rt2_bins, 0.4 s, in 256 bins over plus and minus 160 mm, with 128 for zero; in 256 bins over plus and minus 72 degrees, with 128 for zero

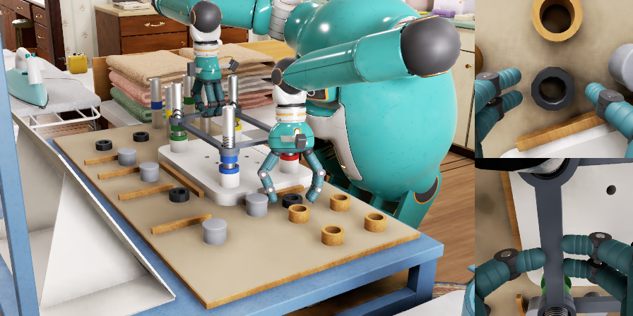R 384 -114 112, 1 -1 -100, 0 100 -1, 12, tips 0 -16 129, 12 13 130, -12 14 130. L 373 229 34, 7 19 -98, 91 -41 -1, 59, tips 0 39 145, 12 -38 147, -12 -38 146. Base. Camera 1012 1100 516, -47 -81 -35, -86 51 0

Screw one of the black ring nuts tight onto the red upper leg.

0 128 128 129 128 128 128 221 128 110 139 128 144 136 128 145 136 128 129 127 128 128 128 194 128 118 128 128 137 128 128 138 128 128 128 128
